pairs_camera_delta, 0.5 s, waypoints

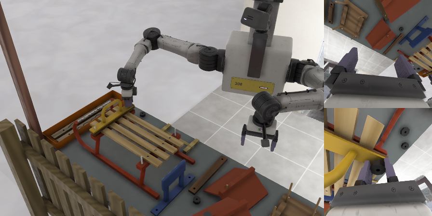R -179 -30 1819, 2 79 61, 5 -61 79, 32. L 350 127 1227, 2 79 62, -95 -18 25, 94. Base. Camera 1298, -2 -79 -62

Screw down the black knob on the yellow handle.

R: position x=+0 y=+0 z=+0 rotation rx=+0.9 ry=+38.0 rz=+29.7 grip=-9 | base forward=+0 left=+0 turn_left=+0.0
